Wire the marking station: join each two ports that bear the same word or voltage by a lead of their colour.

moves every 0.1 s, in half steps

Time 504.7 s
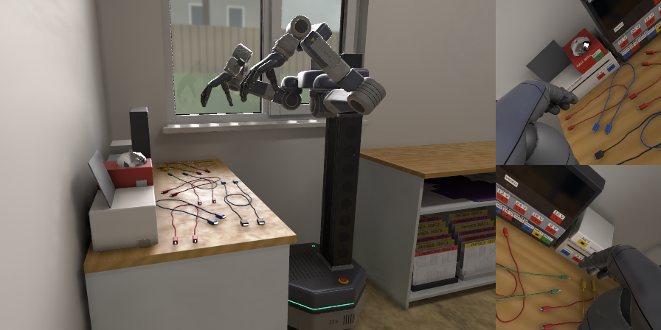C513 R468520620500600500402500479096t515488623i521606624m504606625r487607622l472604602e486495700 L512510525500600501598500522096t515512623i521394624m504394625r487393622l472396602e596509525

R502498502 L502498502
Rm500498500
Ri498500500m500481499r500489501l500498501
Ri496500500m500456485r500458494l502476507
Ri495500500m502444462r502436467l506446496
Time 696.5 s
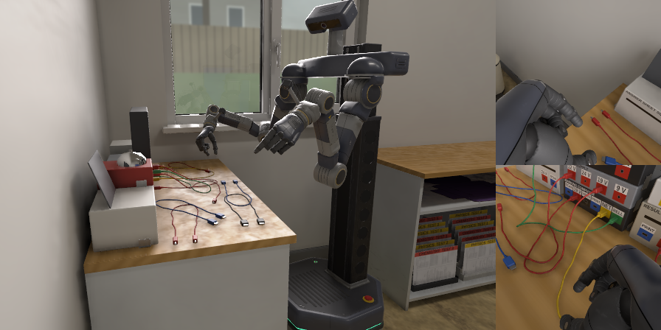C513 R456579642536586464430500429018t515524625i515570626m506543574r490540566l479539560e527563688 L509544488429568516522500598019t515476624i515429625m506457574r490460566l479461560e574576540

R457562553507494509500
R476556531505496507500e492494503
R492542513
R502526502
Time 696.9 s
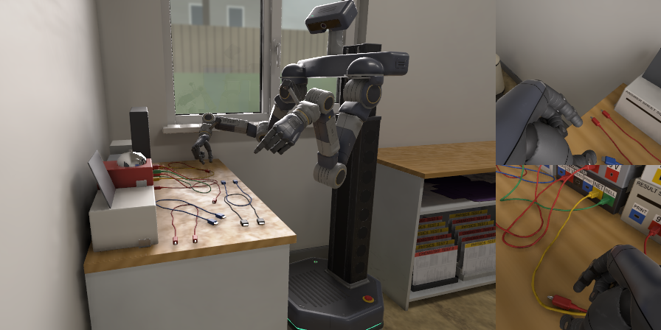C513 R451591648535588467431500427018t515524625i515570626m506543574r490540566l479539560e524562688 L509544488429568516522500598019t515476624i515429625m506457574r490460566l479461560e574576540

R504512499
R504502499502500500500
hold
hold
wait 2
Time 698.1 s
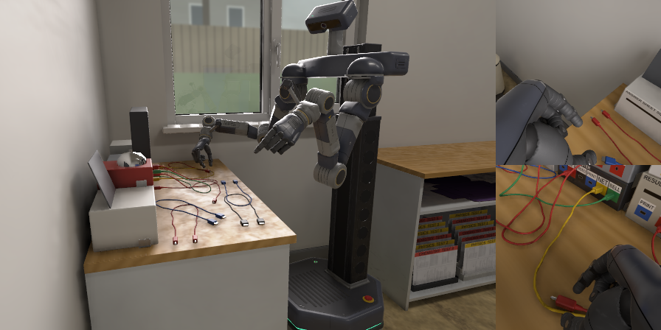C513 R451594645534588468431500427011t515528624i516566625m506543574r490540566l478539559e525563687 L509544488429568516522500598019t515476624i515429625m506457574r490460566l479461560e574576540

R502526482t500506499i500495499m500500499
R500518488t501511497i502489497m500500498r500500498l500500498
R497508494t500502500i500498500m499500500r500500501l500499500
R491500489t500507498i500493498m500500499r500500499l500500499
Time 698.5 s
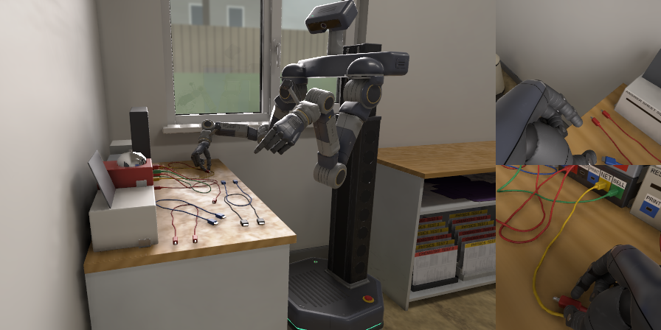C513 R451598643534588468431500427003t516534623i516560624m506543573r490540565l479539559e525565685 L509544488429568516522500598019t515476624i515429625m506457574r490460566l479461560e574576540

R486500484t499493502i498506502m500500502r500500501l500500501
R490502486t499493501
R495504493t499492502i499507502l500500501
R500502498t500497501i500502501
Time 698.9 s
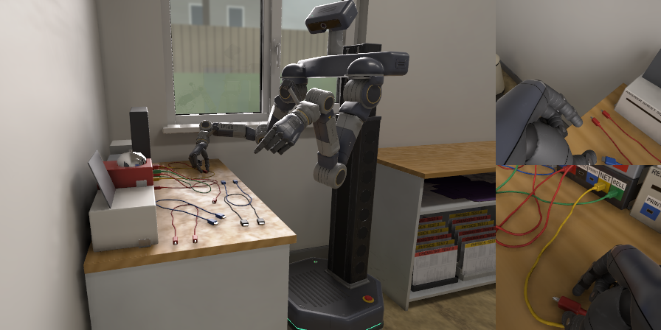C513 R448599640535588468431500427012t515527625i515565626m506543574r490540566l479539559e523564684 L509544488429568516522500598019t515476624i515429625m506457574r490460566l479461560e574576540

Rt500501500
Rt500502500i500499500
hold
Rt500505500i500494500
R502502500t500506500i500493500
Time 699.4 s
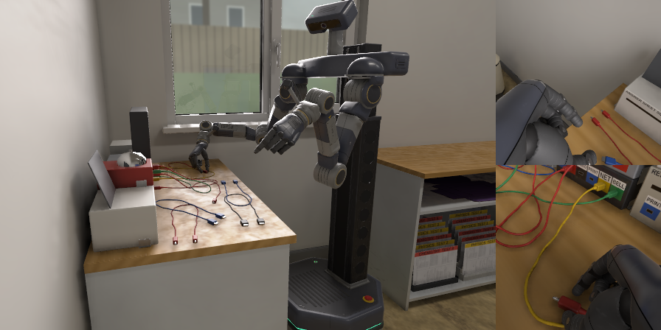C513 R449599640534588468431500427009t515530625i515564626m506543574r490540566l479539559e523564684 L509544488429568516522500598019t515476624i515429625m506457574r490460566l479461560e574576540

R504504503t500506500i501493500
Rt500506500i501493500
Rt500502499i501496499
R502504498t500510497i502488496m500500498r500500499l500500499
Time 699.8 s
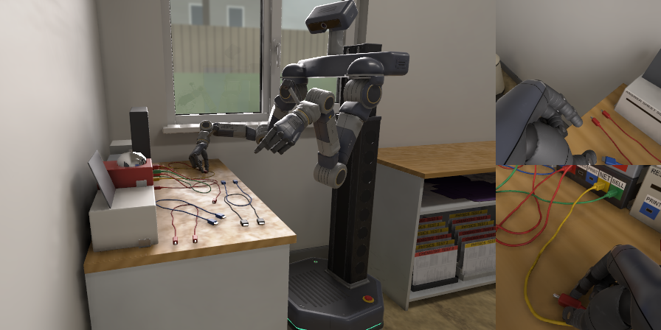C513 R449599641534588468431500427002t516534625i516559627m506543574r490540566l479539559e523564684 L510544488429568516522500598019t515476624i515429625m506457574r490460566l479461560e574576540

Rt501519493i503481492m500500497r500500497l501500497
Rt502525490i504477489m500500497
Ri504479490m500500497r500500497
R502500498i504478490m500500497r500500497l501500498
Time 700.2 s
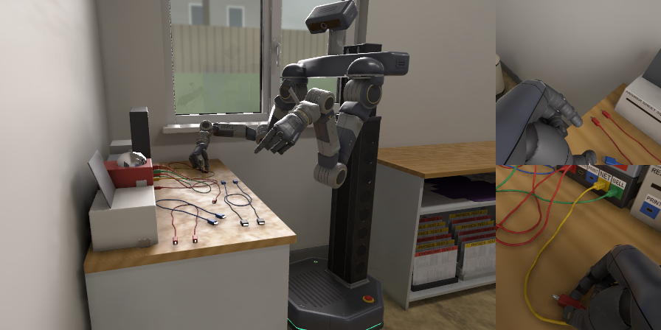C513 R449599641534588468431500427000t516535624i516556626m506543571r490540563l479539557e523564684 L510544488429568516522500598019t515476624i515429625m506457574r490460566l479461560e574576540

R502490500t501524491m500500497l500500498
R500474500500502502500i504477490m500500497r500500497l500500498
R495450495500510502500t501517494i502483493m500500497r500500497l500500498e498490512
R489434488500520500500t503511497i501489496m500500497l500501498
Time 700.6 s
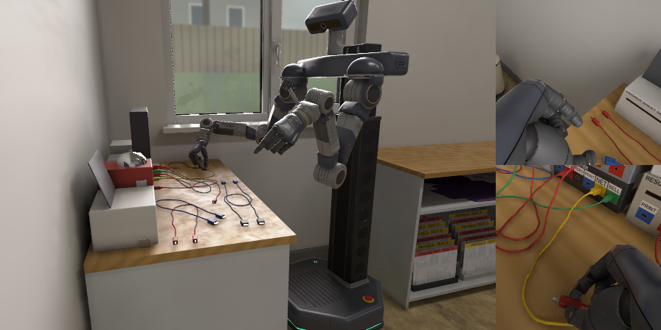C513 R448594640533588467429500429000t514535624i516557626m506544567r490540560l479539554e523563685 L509544488429568516522500598019t515476624i515429625m506457574r490460566l479461560e574576540

R483426477500534500500m500500497r500501497l500501498
R478426467500544500500m500500497l500501498
R479428463500548500500
R481434463498548500500m500501498r499501499l500501499
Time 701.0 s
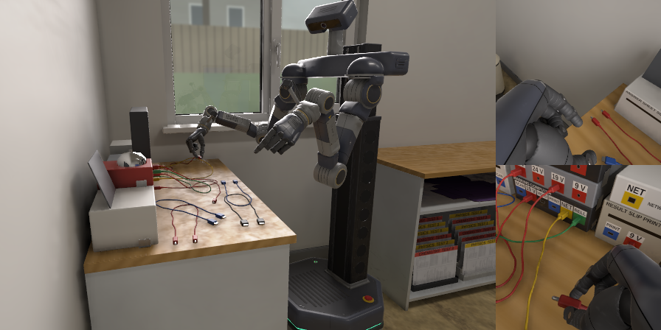C513 R443578634522588459411500454001t515534625i517557626m506544564r491541557l479540552e523563685 L509544488429568516522500598019t515476624i515429625m506457574r490460566l479461560e574576540

R487456464498550500500t502513496i501487496
R491478464500550498500t502512496i501489496r499502499l500501499e506512487
R494492467500548498500t503513496i502487496e506514483
R494498467500548500500t503516495i503485495e505518475
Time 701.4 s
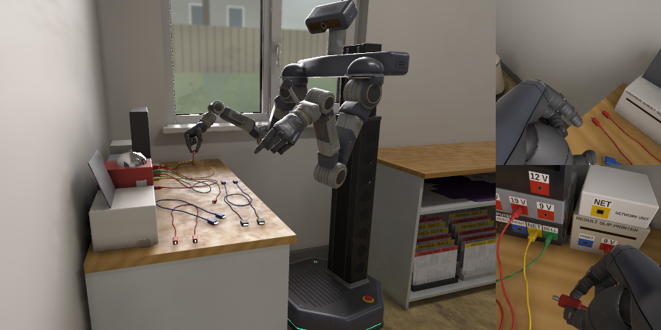C513 R439572626506588453401501489002t515535625i516557626m506545563r490543556l478541551e524566682 L509544488429568516522500598019t515476624i515429625m506457574r490460566l479461560e574576540

R496500467500550500500t503512496i502488496e500518470
R497498465500550500500t502513496i501487495
R494498467500548500500i501487495
R494500467500548500500t502512497i502488496
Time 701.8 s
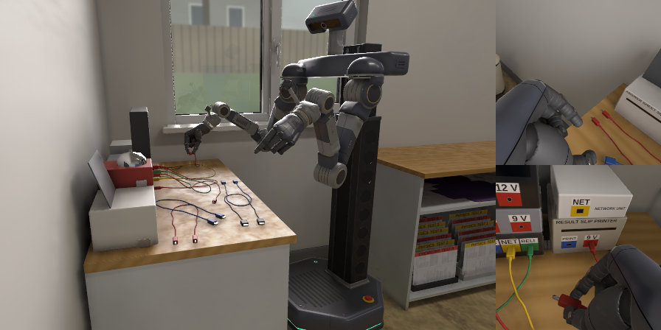C513 R437572619489588454403501525001t516535625i516558626m506545563r490543556l478542551e523569675 L510544488429568516522500598019t515476624i515429625m506457574r490460566l479461560e574576540

R494500467500550500500
R495498465500550500500
R494498467500550500500e451486461
R492498467500550500500t502514495i502485494e445480458
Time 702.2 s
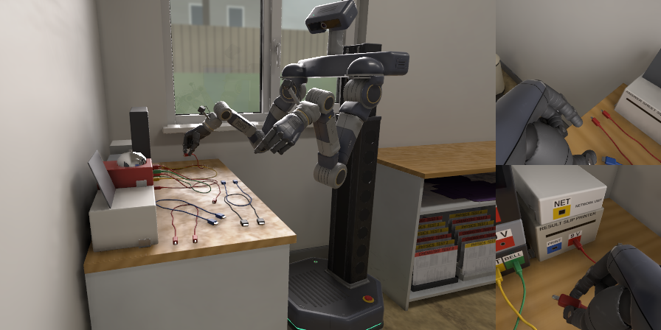C513 R435572612473588461419501559001t516535625i516558626m506545563r490543556l478542551e515569666 L510544488429568516522500598019t515476624i515429625m506457574r490460566l479461560e574576540

R481494463500548500500t502512496i502486495
R467490457500548500500t502511496i502488496
R452484453502550500500
R439480447500548500500
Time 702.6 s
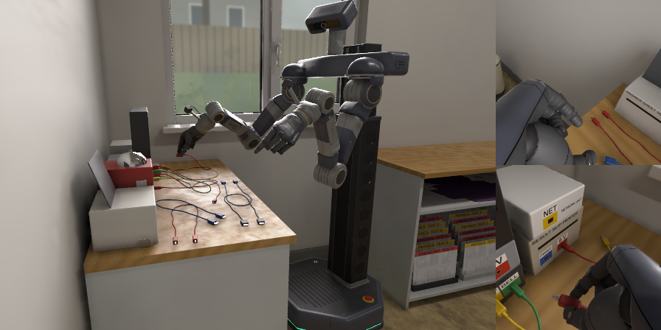C513 R427571603461588474446501584002t516535624i516558626m506545563r490543556l478542551e500560652 L509544488429568516522500598019t515476624i515429625m506457574r490460566l479461560e574576540

R435482447500546500500t503513496i502487495
R438490449500544500500t503516495i503484494e451424402
R452514463500530502500t503518494i503481493
R468540482500514502500t503521492i503479491
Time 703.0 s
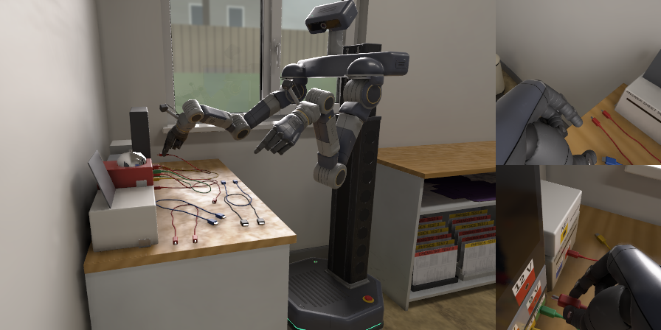C513 R414569593455588487474501597001t516535624i517557626m506545563r490543556l478542551e490546632 L509544488429568516522500598019t515476624i515429625m506457574r490460566l479461560e574576540

R482546496t503522491i503477490
R490532501t503523491i502476489
R498516502t504521492i502477490
Rt503515495i501484494
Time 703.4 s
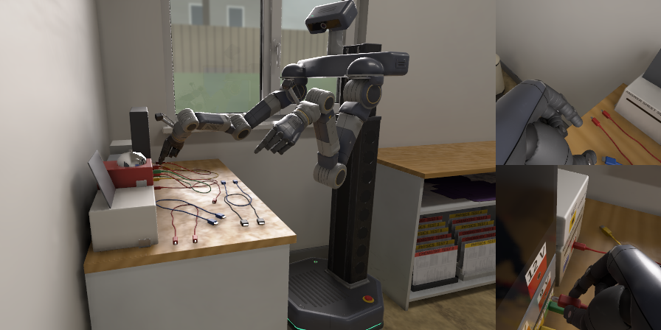C513 R411577592454588488476501597001t516535624i517557626m506545563r490543556l478542551e491547629 L510544488429568516522500598019t515476624i515429625m506457574r490460566l479461560e574576540

R502500502t503511497i500488496
Ri502489496
Ri502488496
hold
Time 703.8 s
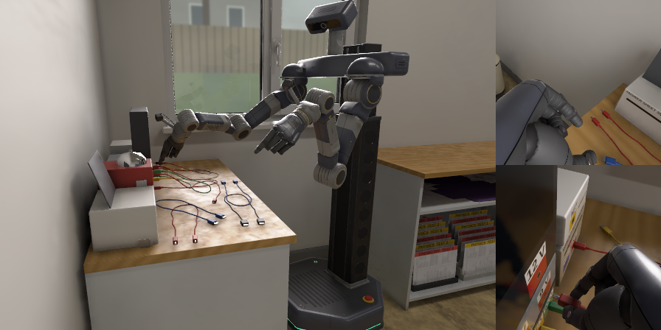C513 R411577592454588488475501597002t517535625i516558626m506545563r490543556l478542551e491547630 L510544488429568516522500598019t515476624i515429625m506457574r490460566l479461560e574576540

hold
R502498502
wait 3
R500500500497496504500
R496502499497492508500
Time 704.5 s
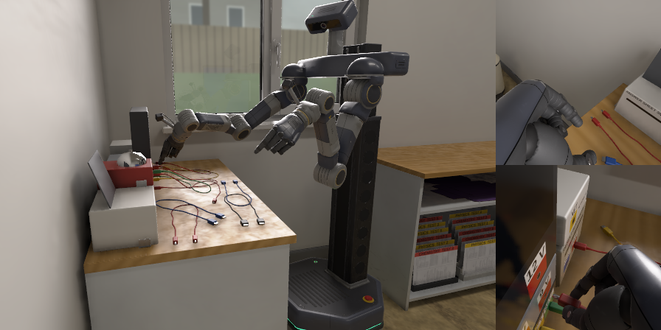C513 R410577592454588487474501597002t517535625i516558626m506545563r490543556l478542551e491547630 L510544488429568516522500598019t515476624i515429625m506457574r490460566l479461560e574576540

R496500499499492506500
R494498499
R494500499
R494502499
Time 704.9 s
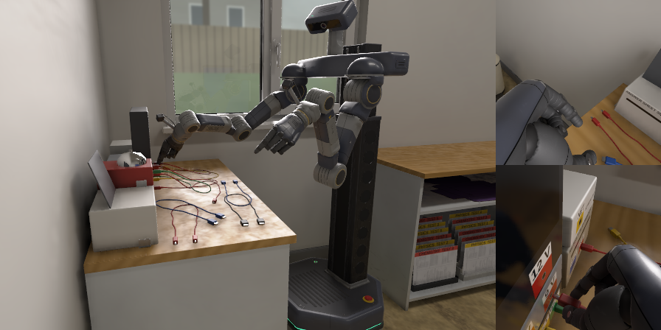C513 R409578592452586485471501596002t517535625i516558626m506545563r490543556l478542551e491548631 L510544488429568516522500598019t515476624i515429625m506457574r490460566l479461560e574576540

R494500499498504500500t501512496
R496498497494506499500
R494496497494508499500t501513496i502487495
R492498497494510499500t503515495i503484494
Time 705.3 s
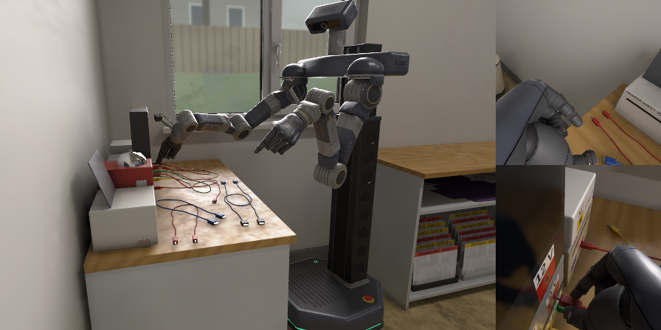C513 R408578591452586484475504597001t515535624i516558626m506545563r490543556l478542551e491546629 L510544488429568516522500598019t515476624i515429625m506457574r490460566l479461560e574576540

R493498495494508499500t503517494i503482493
R492498497496506499500t504519493i503480492
Rt505521492i504478491
R496498497t506523491i505476489
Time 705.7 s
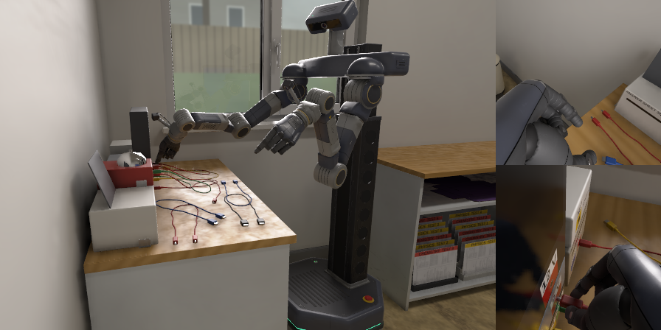C513 R407578591452586485480506598000t514536624i516558626m506545563r490543556l478542551e490545627 L510544488429568516522500598019t515476624i515429625m506457574r490460566l479461560e574576540

hold
hold
R496496497t507532484i507467482l500500501
R497492495499500504500t508537480i508462477
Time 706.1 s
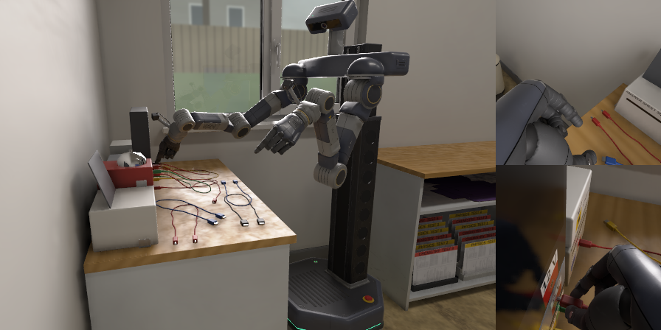C513 R407577591452586485480506598000t514537624i516558626m506545563r490543556l478542551e490544627 L510544488429568516522500598019t515476624i515429625m506457574r490460566l479461560e574576540

R497492492496504514500t509538480i509461477
R497496490493506525500l501500500
R495500495486502530500
R492500501482498530500
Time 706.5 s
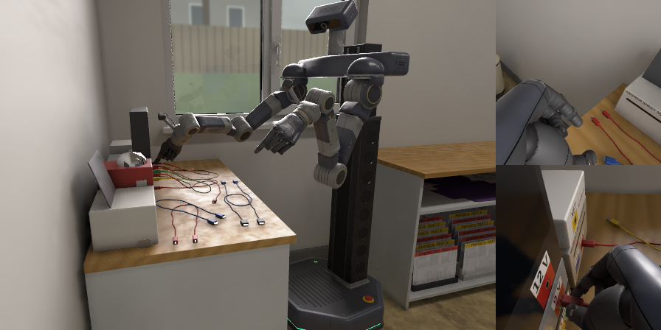C513 R406577590438576481482510598000t514538624i516559626m506545563r490543556l478542551e492549630 L510544488429568516522500598019t515476624i515429625m506457574r490460566l479461560e574576540

R491496495486502528500
R492492487493508523500t509535480i509459475
R489494488492504513500t510535481i509460476
R487496494489498505500e495494507
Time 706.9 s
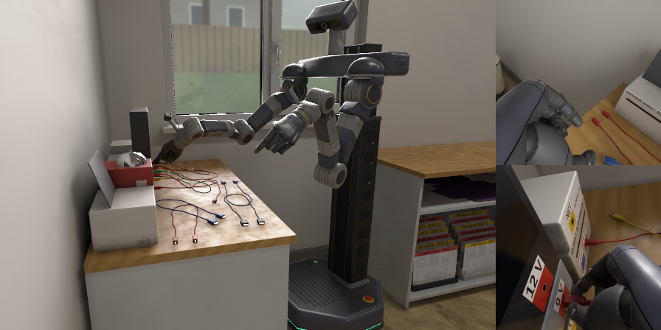C513 R405577590429568479484515598000t512540623i515561626m506545563r490543556l478542551e495553631 L510544488429568516522500598019t515476624i515429625m506457574r490460566l479461560e574576540

R485496494492498503500t511532483
R483494490497502504500t508534481i509458475
R484494488
hold
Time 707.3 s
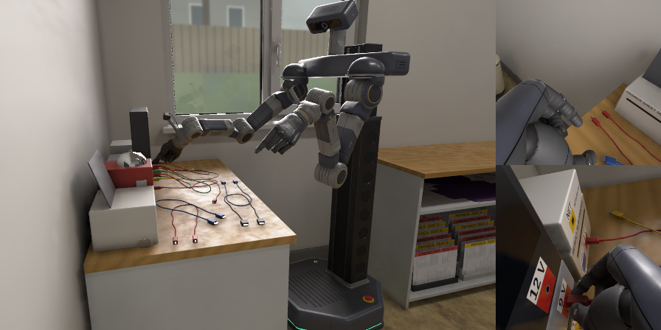C513 R405577589429567479486516598000t509542622i515562627m506545563r490543556l478542551e494551631 L510544488429568516522500598019t515476624i515429625m506457574r490460566l479461560e574576540

hold
R489496492
R491496493500498502500t508524489i507465484
R496498497t503509497i502487496
R502498500498498500500t500499500i500501500
R504498501t500498500i500502500
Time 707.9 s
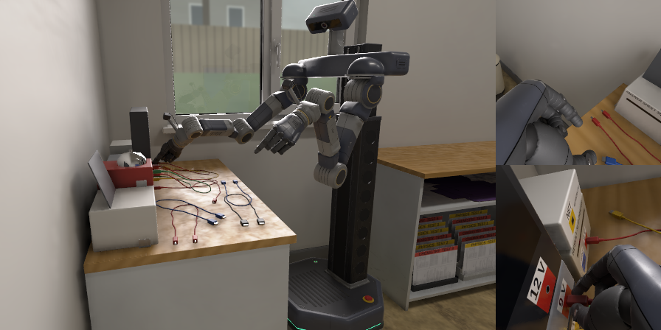C513 R405577589429567479486516598000t509541622i515563627m506545563r490543556l478542551e494551631 L510544488429568516522500598019t515476624i515429625m506457574r490460566l479461560e574576540

R504496501500500500500t500497500i500503500
R512488504t500496500i499503499
R522478505t503486501i500508498m500499505r500498504l500498504
R544470506500494502500t504487502m500499504r500499504l500499503
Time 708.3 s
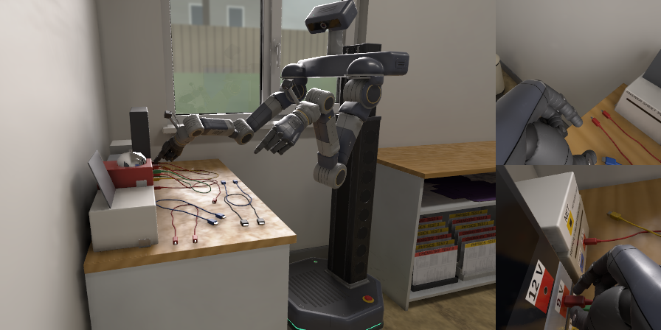C513 R407574590429568479486517598006t509535622i515568626m506544564r490542557l478541552e494552632 L509544488429568516522500598019t515476624i515429625m506457574r490460566l479461560e574576540

R565468499502486502500t505489502i501503499m500499508r500498507l501498506
R582484475504470501500i500499500m500500506l501499504
R591504452506454501500m500500506r500500503l500500503e537544537
R593512440506446503500t501499500m500500502r500500502l500500502e539540538
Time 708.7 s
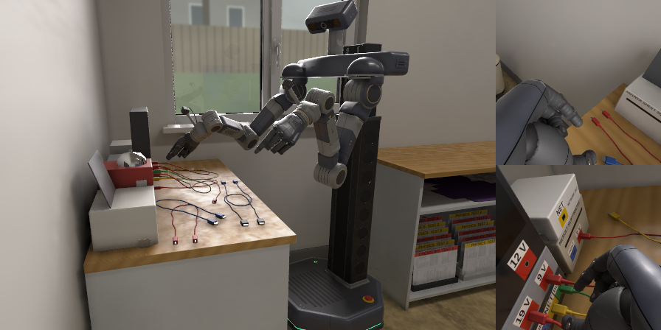C513 R424571584435568465465514593018t514525624i515571625m506543572r490541563l478539557e501561640 L510544488429568516522500598019t515476624i515429625m506457574r490460566l479461560e574576540

R587506435505444505500i500499500m500500502r500500502e536534531
R584502435505446505500e533528525
R582500434505446505500i500499500r500500502l501500501e527524522
R582500434503444505500e524518519
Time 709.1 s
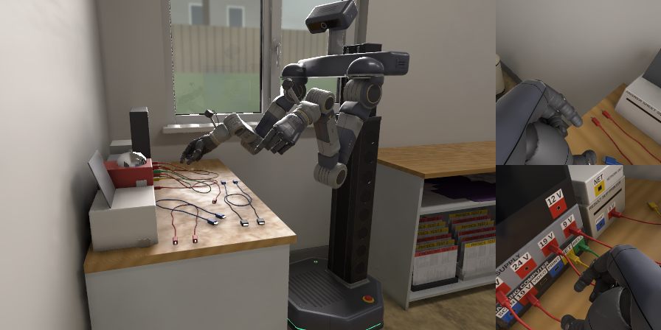C513 R443572569452567444430508571018t514524624i515571625m506543574r490541565l478539559e508567646 L510544488429568516522500598019t515476624i515429625m506457574r490460566l479461560e574576540

R582500434503444505500e520514519
R582506434503446505500e518510515
R580516434503446505500e518510515
R577540438503448505500e526514518
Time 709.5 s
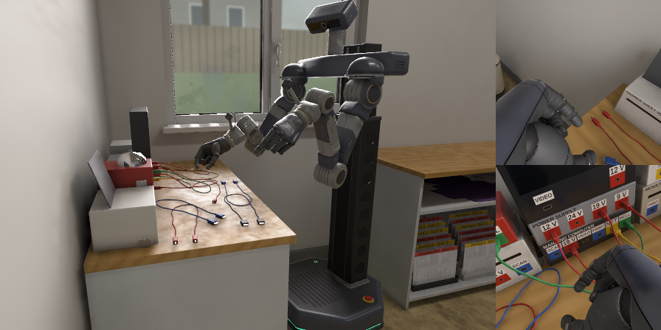C513 R461574554475568431407504537018t514524624i515570625m506543574r490541566l479539559e512570649 L510544488429568516522500598019t515476624i515429625m506457574r490460566l479461560e574576540

R573562441501452504500e530518518
R555566453499464504500e526516514
R535560468499478504500e519510507
R517546482500488502500
